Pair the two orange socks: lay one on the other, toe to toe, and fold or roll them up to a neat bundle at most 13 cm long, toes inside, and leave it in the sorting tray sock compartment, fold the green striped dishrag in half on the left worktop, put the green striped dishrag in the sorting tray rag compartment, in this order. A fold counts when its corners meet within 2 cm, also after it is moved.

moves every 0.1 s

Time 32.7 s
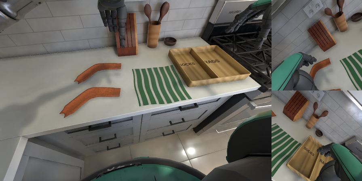C551 R586543345501600500476500597096t515488623i521606624m504606625r487607622l472604602e615555269 L481544350500600501524501403096t515512623i521394624m504394625r487393622l472396602e417525287

hold
B500498502
B499492506
B498484513
B497476520
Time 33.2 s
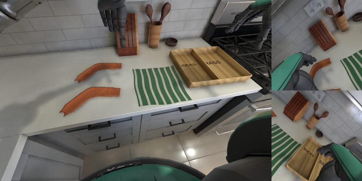C551 R587542345501600500476500597096t515488623i521606624m504606625r487607622l472604602e615555268 L482544350500600501524501403096t515512623i521394624m504394625r487393622l472396602e417525288

B496469526
B495463531
B495459535
B495455538
B495453540
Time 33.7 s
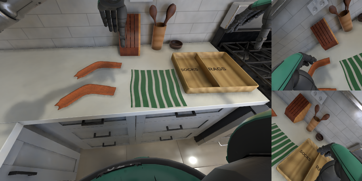C551 R586542345501600500476500597096t515488623i521606624m504606625r487607622l472604602e613555267 L481544350500600501524501403096t515512623i521394624m504394625r487393622l472396602e415525289

B495452541
B495452540
B495454538
B495457536
B496462532
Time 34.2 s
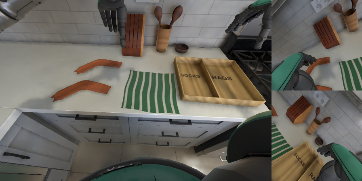C551 R586543345501600500476500597096t515488623i521606624m504606625r487607622l472604602e613555267 L481544350499600501524501403096t515512623i521394624m504394625r487393622l472396602e415525288

B496468527
B497475521
B498482516
B499489509
hold
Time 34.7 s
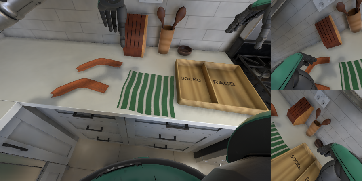C551 R586543345500600500476500597096t515488623i521606624m504606625r487607622l472604602e614555269 L481544350499600501524501403096t515512623i521394624m504394625r487393622l472396602e416525287

hold
hold
hold
R501500500
hold
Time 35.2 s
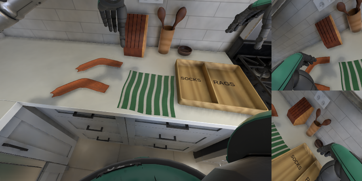C551 R586543345501600500476500597096t515488623i521606624m504606625r487607622l472604602e615555269 L481544350500600501524501403096t515512623i521394624m504394625r487393622l472396602e417525287

hold
hold
hold
R498502504502499501500t500505501i500495501m500495500r500495500l500497502 L498502503t500495501i500505501m500505500r500505500l500503502
R497505510505499502500t500510501i500490501m500489500r500489500l500492504 L498505508t500490501i500510501m500511500r500511500l500508504e498498499
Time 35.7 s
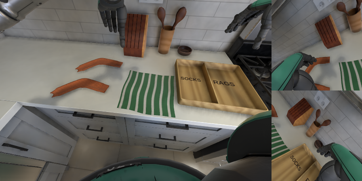C551 R586543347500600502475498597096t515491624i521602625m504603625r488604622l472603603e615555269 L481545351500600501524501403096t515509624i521398625m504397625r488396622l472397603e417526288

R494511520508498503500t500511501i500488501m500488500r500488500l500491504 L495510515500501499500t500489501i500512501m500512500r500512500l500509504e497501499
R490516528512497505500t500512500i500488500m500488500r500488500l501492504 L493514520t500487500i500512500m500512500r500512500l501508504e497505499
R486520535514496506500t500512500i500489500m500488500r500488500l501494503 L490519525501501499500t500488500i500511500m500512500r500512500l501506503e497508499
R483523538515496506500t500512500i500489500m500488500r500488500l500491502 L488522527501502499500t500488500i500511500m500512500r500512500l500509502
R479523538515496506500t500513500i500489500m500488500r500488500l500489502 L486522528501502498500t500487500i500511500m500512500r500512500l500511502
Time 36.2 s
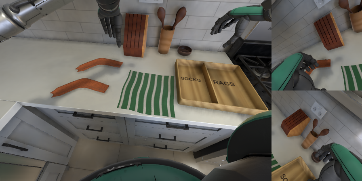C551 R579552363489597523470475592059t515510624i521583626m504584625r488584622l473587610e610565269 L476554363501600501522501402058t515490624i521417626m504416625r488416622l473413610e416528287

R476524537514496506500t500512500i500489500m500488500r500488500l500489500 L484523527t500488500i500511500m500512500r500512500l500511500
R472525536513497506500t500510500i500488500m500488500r500488500 L483523526501501499500t500490500i500512500m500512500r500512500
R469525534511497505500t500509500i500494500m500495500r500495500l499497498 L481523524501502499500t500491500i500506500m500505500r500505500l499503498
R466524532509497504500t500502500i500494500m500495500r500495500l499494499 L480523523501502498500t500498500i500506500m500505500r500505500l499506499
R464524530508498504500t500503500m500497500l500495500 L478522521t500497500m500503500r500503500l500505500
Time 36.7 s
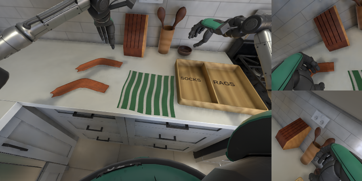C551 R563565382479589540468455583033t515522624i521570626m504571625r488571622l472575609e602574272 L467566376504600501519501402033t515477624i521430626m504429625r488429622l472425609e415534287

R461524528506498504500t500502499i500497499m500498499l500494500 L476522520501501498500t500497499i500503499m500502499l500506500
R458524526t501515497i500492498m500496499 L475522518502502498500t501485497i500508498m500504499
R455523523502499502500t500501500i500499500m500499500 L474523516t500499500i500501500m500501500
R453523521501499501500t501508499i500496500m500497500 L473522515501501499500t500493499i500504500m500503500
R452522518499499501500t499495502i500504501m500501501 L472521514501502499500t499506502i500496501m500499501e494506497
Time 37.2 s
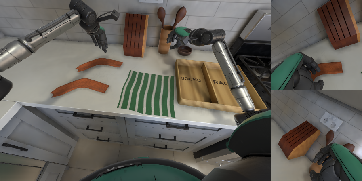C551 R540577394474587543468451581020t516530623i521565625m504567625r488569622l472571609e590580281 L454578385506600503516502401020t515470623i521435625m504433625r488431622l472429609e413540285

R451521516497500500500t500496501 L472520512501502499500t500504501
R449520513495501500500 L471520510501501499500
R448519512495501499500 L472519508501501498500
R448519510494500498500 L470518507t500501500
R448518508493500498500 L470519506501501499500
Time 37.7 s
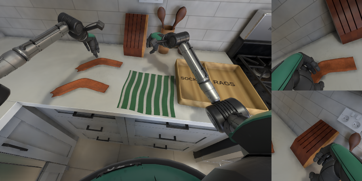C551 R514588400476591534467459585028t515525625i521568625m504568626r488569622l472571609e572583292 L438588390509600503514502401027t515474624i521432625m504432626r488431622l472429609e410544283

R448517506491501498500 L471518506501502499500
R447517505491502498500 L471517505
R447517503490502497500 L470516503501501499500
R446516502489501497500 L470517502501501499500
R446515501489501497500e465473521 L470516501
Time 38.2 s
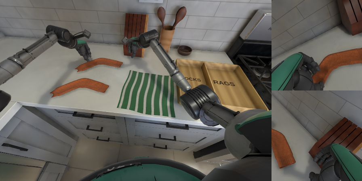C551 R486597402481597517468478592028t515525625i521568625m504568626r488569622l472571609e550578302 L423597392511599504511503401027t515475624i521432625m504432626r488431622l472429609e408548282

R448515500489502496500e466467521 L471515501500501499500
R454513501489503496500e460467516 L473514500500501499500
R458512499490502497500e455468510 L477513500501501499500
R468508499493501498500e464473505 L482509500
R480504499496500499500e477478503 L488504500
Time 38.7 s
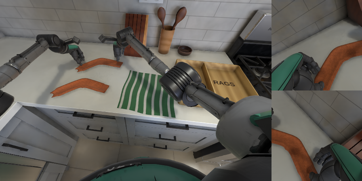C551 R465604401487599501470495595028t515525625i521568625m504568626r488569622l472571609e530561309 L411604392512599505509504400027t515475624i521432625m504432626r488431622l472429609e409550281

R492503499498500499500e490489502
Re497496501
hold
L500499500
R500502499 L499501500
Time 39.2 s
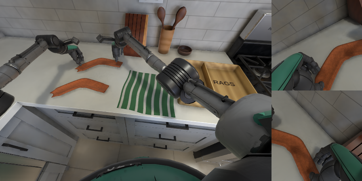C551 R464604401488599500470496595028t515525625i521568625m504568626r488569622l472571609e527558309 L410604392512599505509504401027t515475624i521432625m504432626r488431622l472429609e409550281

R501510498 L499510499
R501519497500501501500 L500519498
R502524497 L499524497
R502524497 L500523498500501500500
R501516498 L500516499
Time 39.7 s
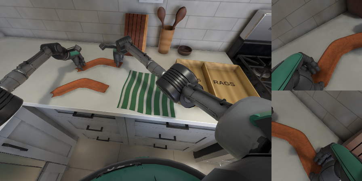C551 R464613400487599500471496596028t515525624i521568625m504568625r488569622l472571609e527562308 L410613391512599505509504400027t515475624i521432625m504432625r488431622l472429609e411553282

R499508498 L500509499
R500508499 L500508499
R500507501t500502500i500497500m500497500r500497500l500497500 L499507500t500498500i500503500m500503500r500503500l500503500
Rt500504500i500495500m500495500r500495500l500495500 Lt500496500i500505500m500505500r500505500l500505500
Ri500495500r500495500l500495500 L499506500i500505500r500505500l500505500
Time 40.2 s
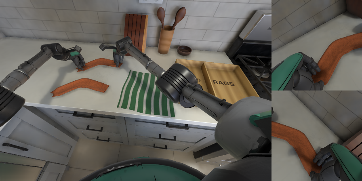C551 R464613401486599501471495595021t515529624i521565625m504565625r488566622l472568609e526562309 L409613392512599505508504400021t515472624i521435625m504436625r488434622l472432609e412553283

R500506501i500495500m500496500r500495500l501495500 Li500505500m500504500r500505500l501505500
Rt500503500i500495500m500496500r500495500l501494500 Lt500497500i500505500m500504500r500505500l501506500
Ri500495500m500496501r500495500l500495500 Li500505500m500504500r500505500l500505500
R501505500t500503501i500494500m500496501r500494500l500495500 Lt499497501i500506500m500504501r500505500l500505500
Rt500503501i500494500m500496501r500494500l500495500 L500505501t499497501i500506500m500504501r500505500l500505500
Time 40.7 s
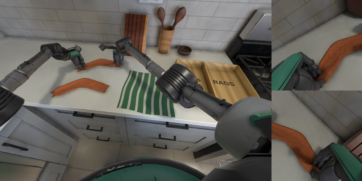C551 R464613400486599500471496596010t515533624i521557626m504558625r488558622l472560609e527562308 L409613392512599505509504400011t516468625i521443626m504442625r488442622l472440609e412553283

R501506501t500504500i500494500m500496500r500494500l500495500 Lt499496500i500506499m500504500r500505500l500505500
Rt500506500i500494500m500495500r500494500l500495500 Lt499494500i500506500m500505500r500505500l500505500
Rt500506499i500494499m500496500r500494500l500495500 Lt500493499i500505499m500505500r500505500l500505500
Rt500505500i500494499m500496501r500494500l500494500 Lt500494500i500506499m500504500r500505500l500506500
Rt500501499m500496500l500495500 Lt500493499m500504500r500506500l500505500
